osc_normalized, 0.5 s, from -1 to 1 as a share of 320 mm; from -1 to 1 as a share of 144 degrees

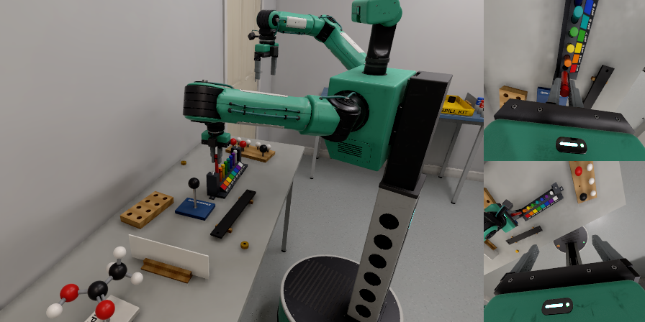R 488 9 475, 0 0 -100, 0 -100 0, 110. L 542 270 153, 0 -1 -100, -95 -31 0, 16. Base. Camera -214 1117 722, 53 -72 -45, -80 -60 2

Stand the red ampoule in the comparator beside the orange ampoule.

[-0.001, 0.000, 0.001, 0.000, 0.000, 0.000, -1.00, -0.005, 0.000, -0.039, 0.000, 0.000, 0.000, 0.78, 0.000, 0.000, 0.000]
